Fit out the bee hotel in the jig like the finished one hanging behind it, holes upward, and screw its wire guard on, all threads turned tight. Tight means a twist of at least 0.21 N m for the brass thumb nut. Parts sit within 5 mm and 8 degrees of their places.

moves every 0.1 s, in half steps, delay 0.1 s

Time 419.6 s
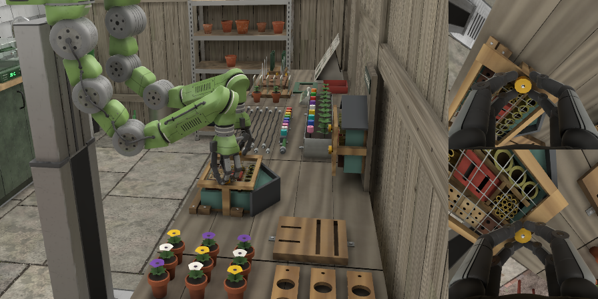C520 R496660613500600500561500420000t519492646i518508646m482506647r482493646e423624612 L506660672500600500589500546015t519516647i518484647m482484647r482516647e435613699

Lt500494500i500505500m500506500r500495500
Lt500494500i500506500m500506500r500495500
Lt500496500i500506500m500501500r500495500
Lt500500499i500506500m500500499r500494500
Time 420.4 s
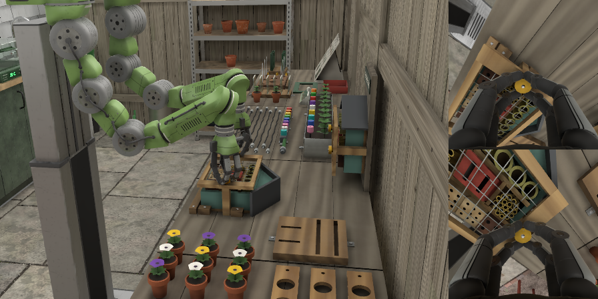C520 R496660613500600500561500420000t519492646i518508646m482506647r482493646e423624612 L506660672500600500592500540000t519506646i518492646m482491646r482508646e435613699

L498498500500590500500t500497499i500506498m500506498r500494498
L498498500500598500500i500506497m500506497r500494497
L498496500500602500500t499496498i500507496m500507497r500493497
L498496500500602500500t499495498i500508496m500508497r500492497
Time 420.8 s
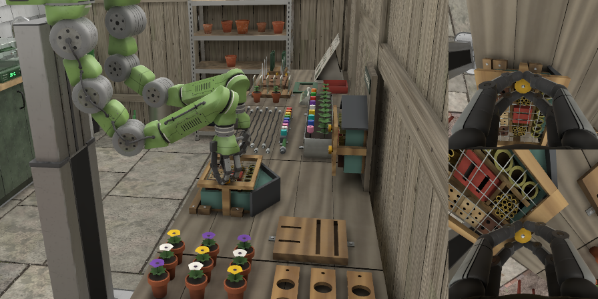C520 R496660613500600500561500420000t519492646i518508646m482506647r482493646e423624612 L506660672500600500593500462000t519506646i518492646m482492646r482508646e435610699

L498498500500600498500i500509496m500509496r500491496
L498498500500600498500
L498496502500602500500
L498496502500600500500
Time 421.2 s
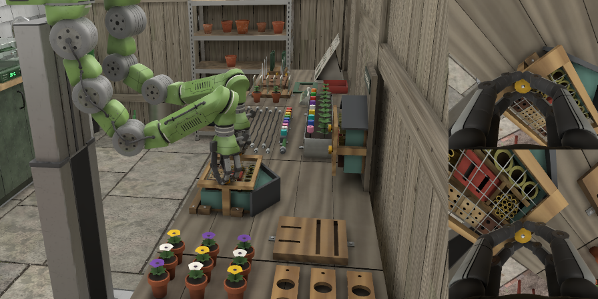C520 R496660613500600500561500420000t519492646i518508646m482506647r482493646e423624612 L506660672500600500550500414000t519505646i518492646m482493646r482508646e434607699

L498496500500600500500
L498496500500600500500
L498496500500600500500
L498496502500600500500
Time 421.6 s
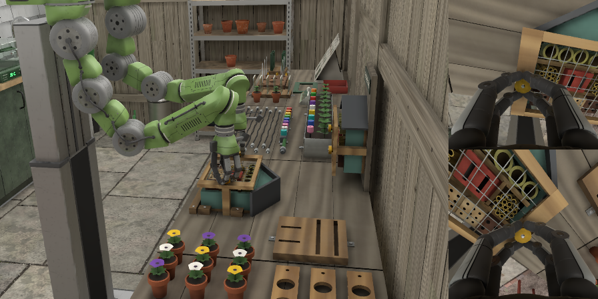C520 R496660613500600500561500420000t519492646i518508646m482506647r482493646e423624612 L506660672500600500470500405000t519505646i518492646m482493646r482508646e434604699

L498496500500602500500
L498496500500600500500
L498496500500578500500
Re502500500 L498496500500538498500e500482500
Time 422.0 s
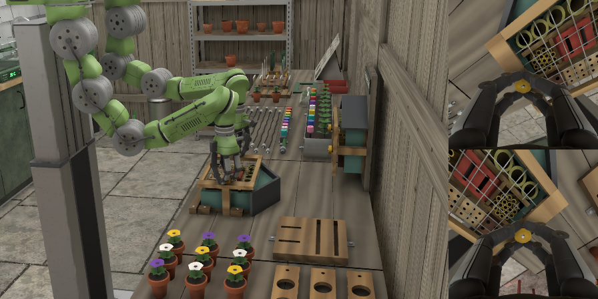C520 R496660613500600500561500420000t519492646i518508646m482506647r482493646e423624612 L506660672500600500420500440000t519506646i518492646m482493646r482508646e434601699

Lt499496498i500507497m500506497r500493497
L498496500500500500500t499497498i500506497m500505498r500495497
hold
Lr500495498
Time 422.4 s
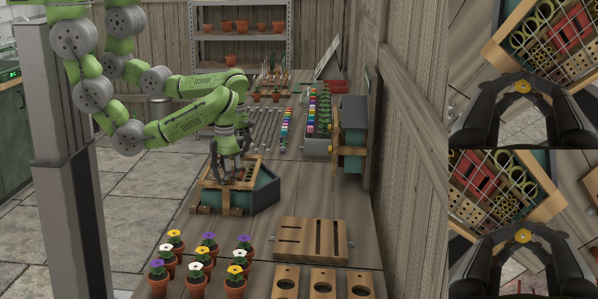C520 R496660613500600500561500420000t519492646i518508646m482506647r482493646e423624612 L506660672500600500419500441000t519506646i518492646m482493646r482509646e433600699

hold
Rt500505498i500494497m500490496r500508496
Ri500495498m500492497r500507497 L496494501
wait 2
Ri500495498r500508497 Lr500494497
Rt499499499i500501499m500499498r500501498 Lt500502500i500500499m500499499r500500499
Rt499488501i500512501m500512500r500489500 Lt500513501i500489500m500488500r500511500
Rt499482501i500519501m500521500r500480500 Lt499517501i500481501m500481501r500519501
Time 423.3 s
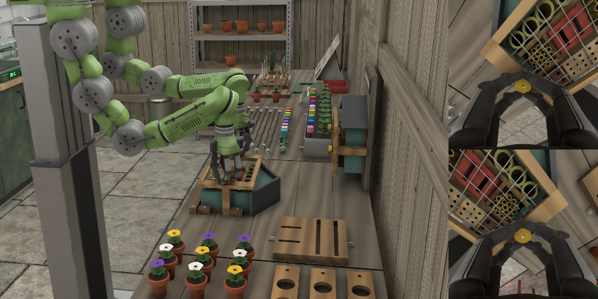C520 R496660613500600500561500420013t518485646i518514646m482512646r482488646e423624612 L506659672500600500419500441011t519514646i518487646m482487646r482514646e433600699

Rt500482501i500519501m500521500r500480501 Lt499519501i500481501m500481501r500519501
Rt500491500i500511500m500513500r500486500 Li500489500r500511500
Ri500504500r500495500 Lt500505500m500495500r500504500
Rm500501500 Li500499500m500499500
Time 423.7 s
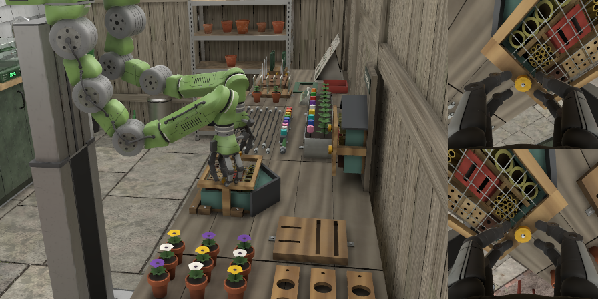C520 R496660613500600500561500420040t518472647i518528646m482528646r482471646e423624612 L506659672500600500419500441040t518528647i518472646m482472647r482528647e433599699

hold
R496498501
hold
L498498500
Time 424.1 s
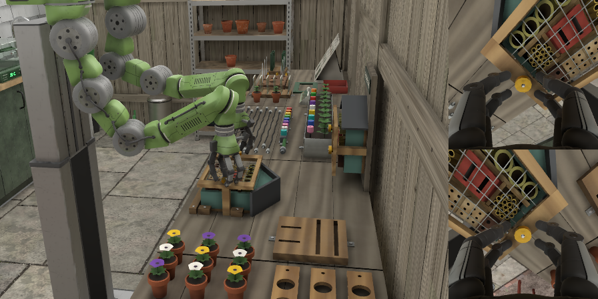C520 R496660613500600500561500420040t518472647i518528646m482528646r482472646e423624612 L506659672500600500419500441040t518528647i518472647m482472647r482528647e433599699

R498498500500494500500 L498498500500494500500
R498498500500460500500 L498498500500460500500
R498498500500424500500 L498500500500422500500
R498498500500406500500 L498498500500404500500
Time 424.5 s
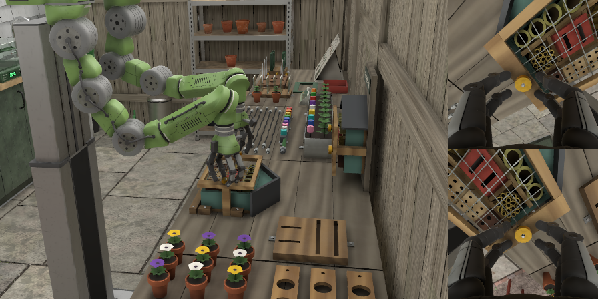C520 R496660613500600500586500448040t518472647i518528646m482528646r482472646e423623612 L505660672500600500447500415040t518528647i518472647m482472647r482528647e433601699

R496500501500404500500 L498498500500400498500
R498498500500404500500 L498498500500400498500
R498498500500402500500 L498498498500400500500
R498498500500402500500 L498498500500400500500
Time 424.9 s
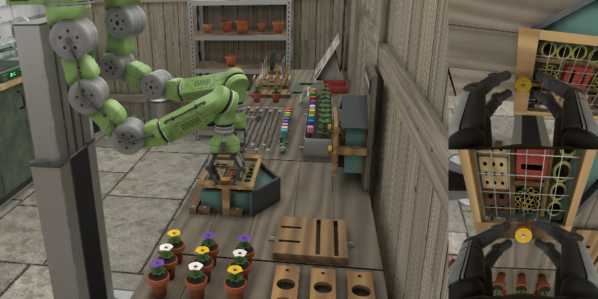C520 R496660613500600500598500518040t518472647i518528646m482528646r482472646e423622612 L506659672500600500519500402040t518528647i518472647m482472647r482528647e434604699

R498500500500402500500 L498500500500400500500
R498498500500402500500 L498500500500400500500
R498498498500404500500 L498498498500400500500
R504498497500404500500 L497498495500400500500
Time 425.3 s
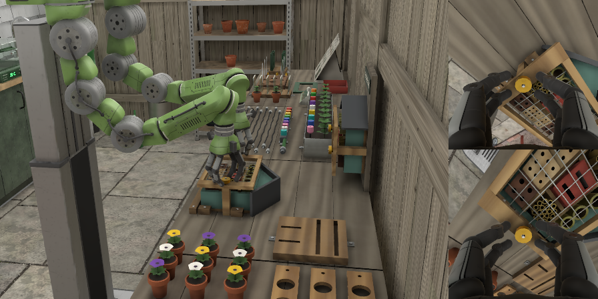C520 R496660613500600500562500579040t518472647i518528646m482528646r482472646e422621612 L506659671500600500580500441040t518528647i518472647m482472647r482528647e434607699

R508500498500402500500 L496500491500400500500
R512500500500402500500 L497500486500400500500
R513500504500404500500 L503500485500400500500
R510498510500404500500 L508500488500402500500
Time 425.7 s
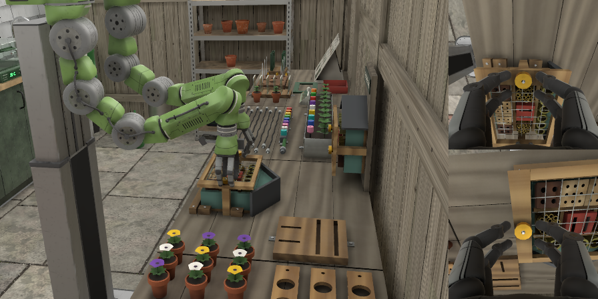C520 R499660613500600500494500600040t518472647i518528646m482528646r482472646e424618612 L506660669500600500599500511040t518528647i518472647m482472647r482528647e435610698

R509498513500410500500 L511498492500406500500
R504498509500442500500 L507498495500440498500
hold
hold
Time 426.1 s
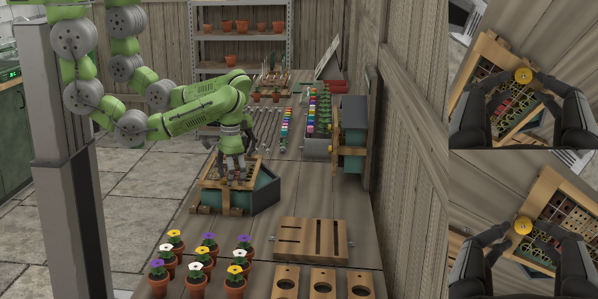C520 R500660615499600500460500592040t518472647i518528646m482528646r482472646e425616613 L508660668501600500589499545040t518528647i518472647m482472647r482528647e437612697

hold
hold
hold
hold
L500502502
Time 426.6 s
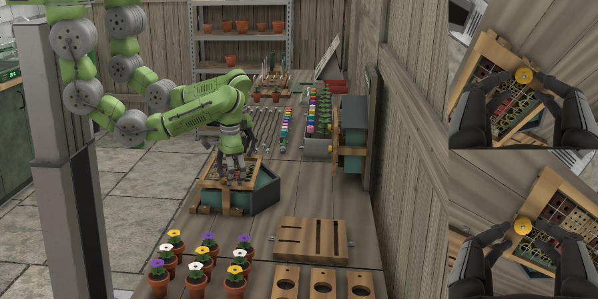C520 R500660615500600500461500592040t518472647i518528646m482528646r482472646e425616613 L508660668501600500590499544040t518528647i518472647m482472647r482528647e437612697

hold
hold
hold
R498498500502508498500t500506500i500495500m500495500r500505500 L498500500500496500500t500494500i500506500m500505500r500494500
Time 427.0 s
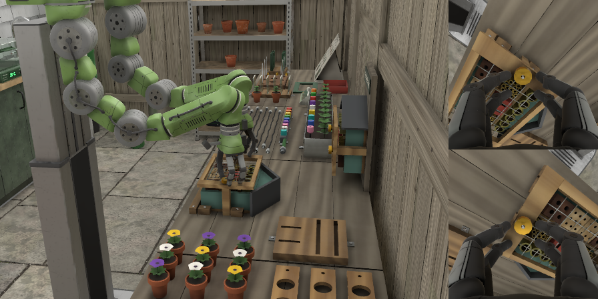C520 R500660615500600500461500592040t518472647i518528646m482528646r482472646e425616613 L508660668501600500590499544040t518528647i518472647m482472647r482528647e437612697

R500498500502516498500t500512500i500489500m500489500r500511500 L498500500500494500500t500488500i500511500m500511500r500489500
R500498498500520500500t500512500i500488500m500488500r500511500 L498500500500494500500t500487500i500512500m500512500r500488500
R500498498500518500500t500508500i500488500m500488500r500512500 L498498500500494500500i500512500m500512500r500488500
Rt500506497i500494498m500495498r500505498 Lt500495497i500507497m500505497r500494497
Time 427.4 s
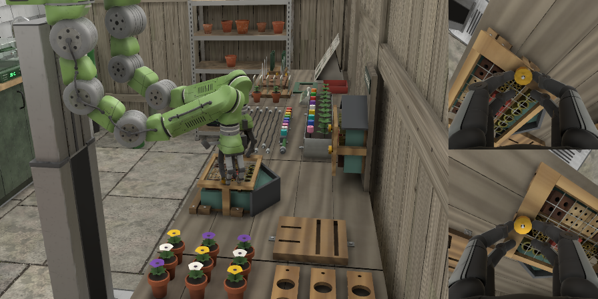C520 R500660614500600500471500596024t518480648i518520647m482518647r482482646e425617613 L508660668501600500588499548024t518519648i518479648m482482647r482518647e438612697

R496500501500504500500t500515493i500481491m500485492r500515493 L498500500t500485493i500521490m500515492r500484492
Rt500524487i500469483m500475485r500525485 Lt500476488i500532482m500525485r500475485
Rt500526487i500467482m500476486r500524486 Lt500475487i500534482m500523487r500477486
Ri500468483m500483491r500517490 Lt500473487i500536481m500520489r500480489
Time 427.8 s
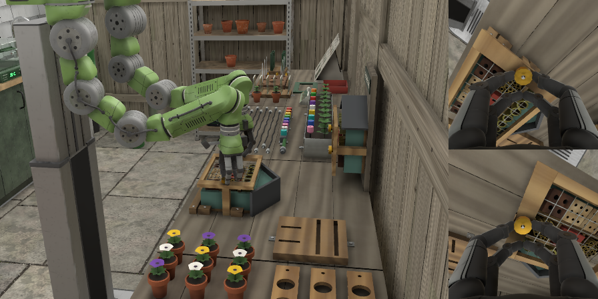C520 R500660614500600500474500597021t518481646i518519646m482505641r482494641e425617613 L508660668500600500587500549022t518518646i518481646m482494641r482505641e438612697

Lm500519490
Rr500517491
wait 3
R500496498500516500500 L496496499500514500500
R499496496500530500500 L493496497500530500500
R499496494500536500500 L491498498500536500500
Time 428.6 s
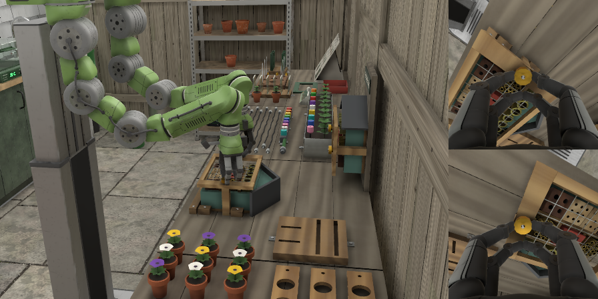C520 R500660614500600500485500599021t518482646i518519646m482505641r482494641e425617613 L508660668500600500592500539021t518518646i518481646m482494641r482505641e437612697

R499498494500538500500 L491498498500536500500
R497498495500538500500 L491496498500536500500
R497496495500538500500 L492496500500536500500
R497496495500538500500 L492498500500536500500
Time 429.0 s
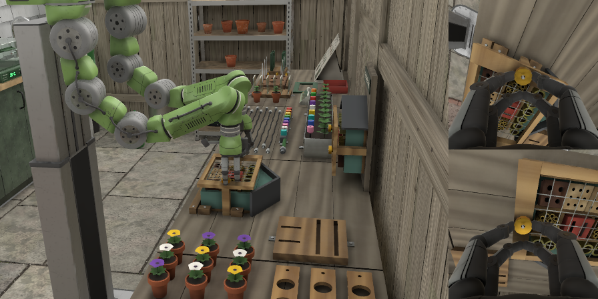C520 R500660612500600500509500600021t518482646i518519646m482505641r482494641e425618612 L507660667500600500599500516021t518518646i518481646m482494641r482505641e436611697

R497498495500538500500 L492498500500536500500
R497498496500538500500 L490496502500538500500
R495496497500538500500 L490496502500538500500
R495496495500536500500 L492498502500536500500
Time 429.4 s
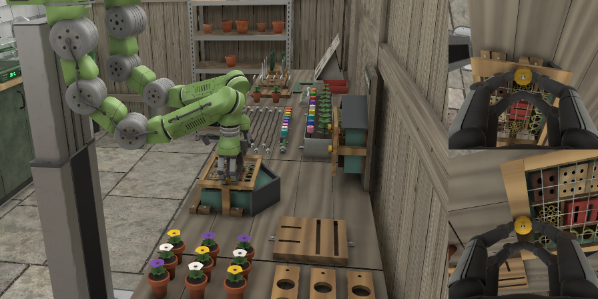C520 R500660611500600500540500592021t518482646i518519646m482505641r482494641e425619612 L505660667500600500599500485021t518518646i518481646m482494641r482505641e435611698

R495498495500536500500 L492498502500536500500
R495498497500538500500 L492496502500536500500
R493496497500538500500 L492498502500536500500
R493496497500538500500 L493498504500536500500
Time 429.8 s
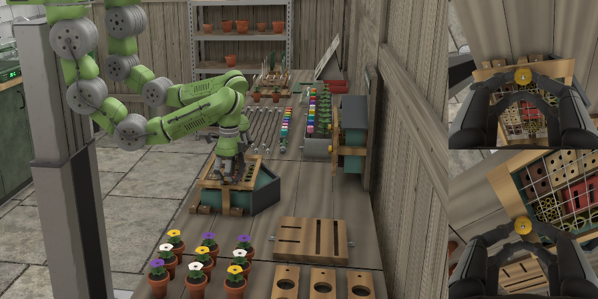C520 R499660610500600500564500577021t518482646i518519646m482505641r482494641e425620611 L504660668500600500591500459021t518518646i518481646m482494641r482505641e434610698

R493498497500538500500 L493496504500536500500
R493498497500538500500 L493496504500536498500
R493496497500538500500 L493498504500536498500
R493496497500538500500t501524489i499467483 L493498505502536500500
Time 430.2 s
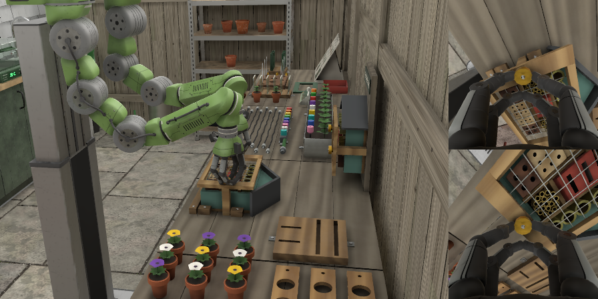C520 R498660609500600500582500557021t517482646i518519646m482505641r482494641e424621611 L503660668500600499577499436021t518518646i518481646m482494641r482505641e432609699

R493498497500538500500i499467483 L493496505502536500500
R493498497500538500500i499467483e502504500 L493496505500536500500e496486503
R493496497500538500500i499467483 L493498505500536500500
R492496500500538500500i498467483 L495498505500536500500
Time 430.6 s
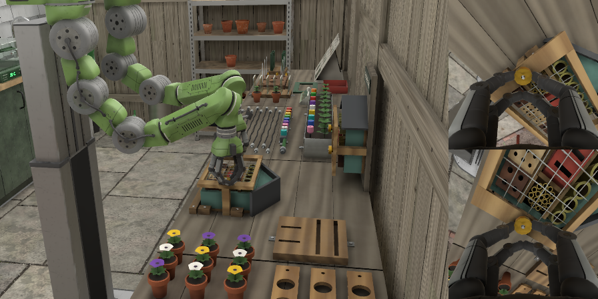C520 R497660609500600500595500532022t517481646i518519646m482505641r482494641e423622611 L502660669500600500556500417021t518518646i518481646m482494641r482505641e431607699

R492498500500540500500i498467483 L495496507500536500500
R492498500502540500500i498467483 L495496507500536498500
R492496500502536500500i498467483 L495498505500534498500
R494498499500524500500i498467483 L495498503500522500500
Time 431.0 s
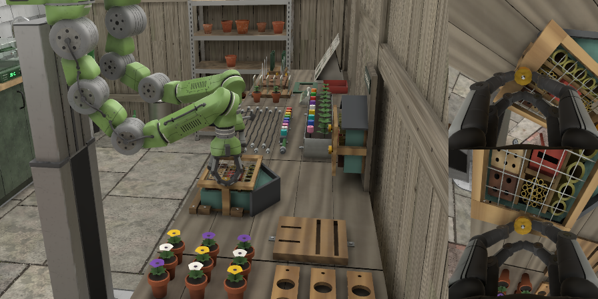C520 R496660609500600501600500506022t517481646i518519646m482505641r482494641e422623611 L502660670500600500533500405021t518518646i518481646m482494641r482505641e430606700

Rt502525488i498467482
Ri498467482
Ri497467482
R498496500500504500500i497467482 L496496501500502500500
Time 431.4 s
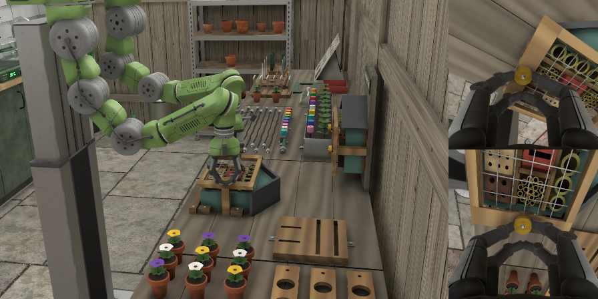C520 R496660609500600500600500502022t516481646i518519646m482505641r482494641e422623611 L501660670500600500529500404021t518518646i518481646m482494641r482505641e430606700

R496496501500518500500i497467482 L496496503500514500500
R494498501500532500500i497467482 L497498505500526498500
R492498502500538500500i497467482 L495498507500532498500
R493496505502538500500i496468483 L495496507500534500500
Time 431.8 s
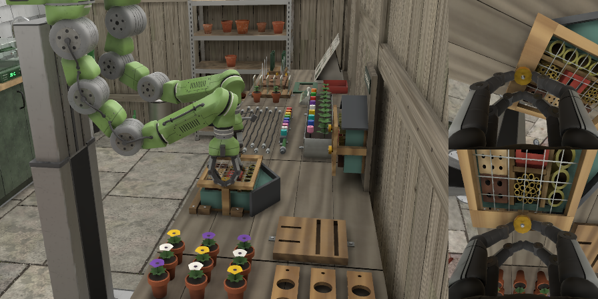C520 R495661608500600500599500485020t517481646i518518645m482505641r482494641e422623611 L501660671500600500513500401021t519518646i518481646m482494641r482505641e430606700

R494496509502536498500i496469484 L497496507500534500500
R496496511500536498500i496470485 L497498507500532500500t500475488
R496496511500538500500t502524489i496470485 L497498505500522500500
R496496513502536500500i496470485
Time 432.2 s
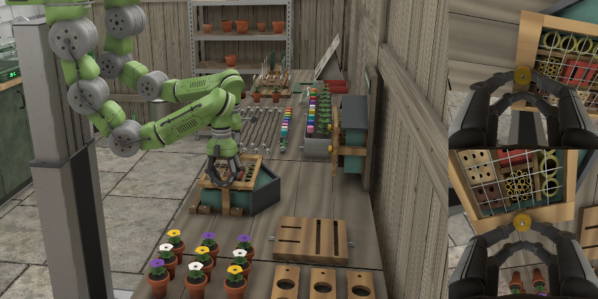C520 R493660607500600499592500460020t516482646i518517645m482505641r482494641e421624611 L501660672500600500492500400021t519517646i518480647m482494641r482505641e430605700

R498496513502522500500i496470485
Ri496470485
hold
hold
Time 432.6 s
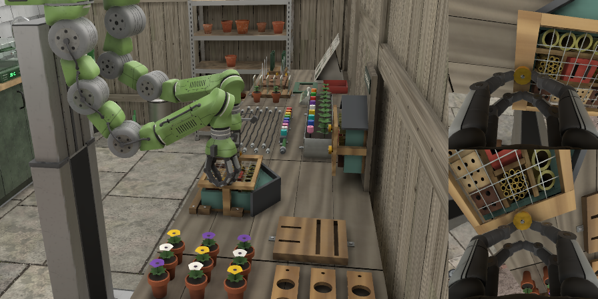C520 R493661607500600499587500452017t517484646i518517645m482505641r482494641e421624611 L501660672500600500492500400021t519517646i518480647m482494641r482505641e430604700

L499498504498514500500
L500498508498528500500
L500498508500534498500
L500498508500536498500
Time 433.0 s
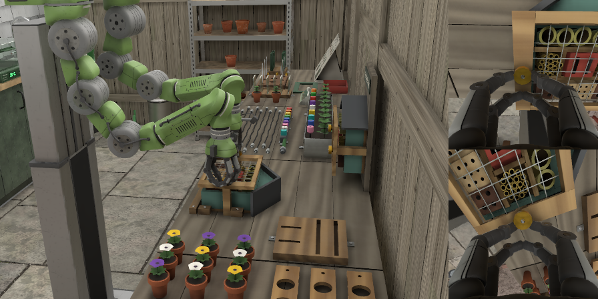C520 R493661607500600499587500451016t517484646i518517645m482505641r482494641e421624611 L501660672500600500476500403021t520517646i518480647m482494641r482505641e430604701

L500496508498536500500t499476489i501537480
L502498508498534500500
L501498506500522500500i501537480
Li501537480
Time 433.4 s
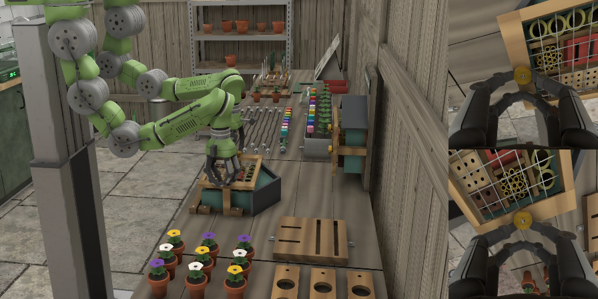C520 R493661607500600499587500451016t517484646i518517645m482505641r482494641e421624611 L502660673500600501456500410021t520517646i518480647m482494641r482505641e430603701

R504496518 Li502537480
Li502537480
L498498502498504500500i502537480
L501498504498516500500i502537480
L501498506498528498500t498476489i502537480
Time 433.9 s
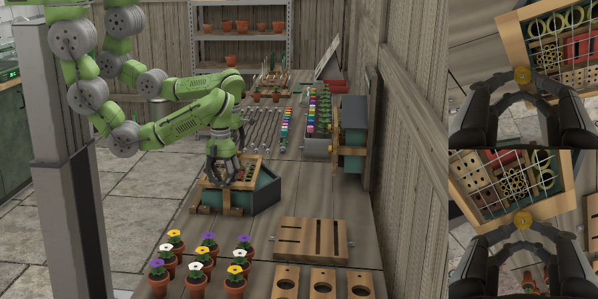C520 R493661607500600499587500451017t517484646i518517645m482505641r482494641e421624611 L502660674500600500452500412021t520517646i518480647m482494641r482505641e430603701

L502498508500534498500i502537480
L504498507500536500500i502537480
L503498505498536500500i502537480
L503498505498534500500i503537480
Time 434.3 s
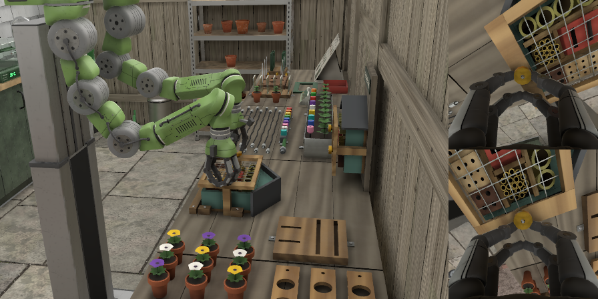C520 R493661607500600499587500451016t517484646i518517645m482505641r482494641e421624611 L502660675500600500430500428021t519517646i518480647m482494641r482505641e430602701

L501498506500522500500i503538480
Li503538480
Li503538480
Li503538480
Lt499481492i502530486m500515492r500485492
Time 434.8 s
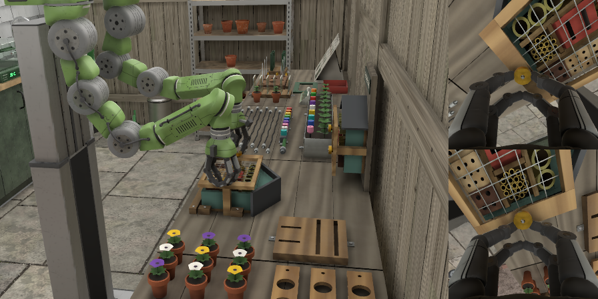C520 R493661607500600499587500451016t517485646i518517645m482505641r482494641e421624611 L503660675500600501426500433023t519518647i518479647m482494642r482505642e430601701

Lt500493498i501511497m500505498r500495498
L498498502498504500500t500501500i500499500m500499500r500501500
Lt500501500m500499500
Lt500502500i500500499m500499500r500501500
Lt500502500i500500499m500498500r500502500
Lt500506500i500497499m500492501r500508501
